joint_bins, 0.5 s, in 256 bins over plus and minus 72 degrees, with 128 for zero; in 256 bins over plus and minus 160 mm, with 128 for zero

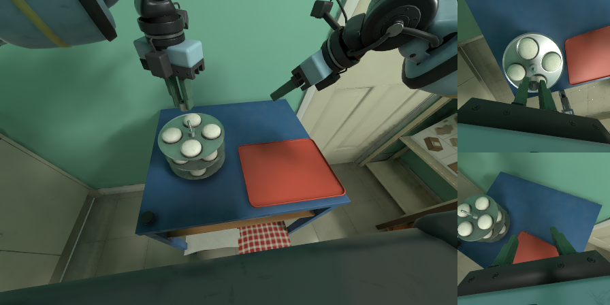R joints 128 57 -79 114 -92 69 -159, 556 -201 1034, 48 37 -80, 62 -79 1, 66. L joints 139 17 -89 83 107 -98 37, 528 56 1038, 0 0 -100, -49 -87 0, 20. Torso joints 357. Base. Camera 206 -10 1250, 60 -8 -79, -13 -99 0

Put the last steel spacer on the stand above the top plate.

128 128 128 128 128 128 128 152 126 129 123 132 127 134 129 0 127 128 128 128
